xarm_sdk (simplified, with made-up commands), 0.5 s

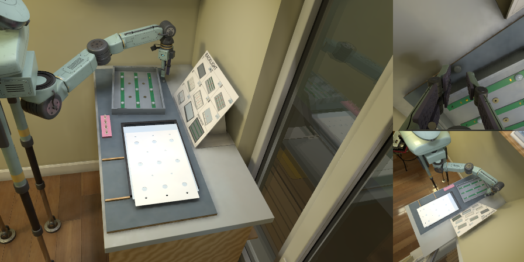R 813 343 71, 0 0 -100, -61 -79 0, 26. Base. Camera 397 -1121 913, 32 71 -63, 94 -31 13
arm.set_servo_cartesian([812.5, 343.4, 71.0, 179.9, -0.2, -37.5])
arm.set_gripper_position(184)
base.move(0.0, 0.0, 0.0)

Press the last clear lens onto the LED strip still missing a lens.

arm.set_servo_cartesian([812.7, 344.3, 36.2, 179.9, -0.3, -32.6])
